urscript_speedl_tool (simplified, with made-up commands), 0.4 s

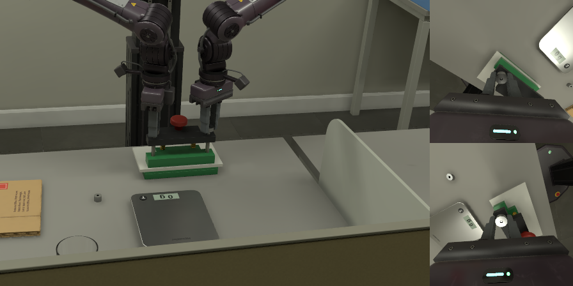R -97 787 1583, 0 100 0, 11 0 99, 24. L 38 786 1618, 0 100 0, -66 0 -75, 23. Base. Camera 917, 3 46 89, 100 -7 0

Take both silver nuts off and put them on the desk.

right: speedl(in_tool([-0.001, 0.001, -0.001, 0.00, 0.00, -2.22]), a=5)
right: rq_move(255)
left: speedl(in_tool([-0.001, 0.001, 0.000, 0.00, 0.01, -2.23]), a=5)
left: rq_move(254)
set_base([0.000, 0.000, 0.000])
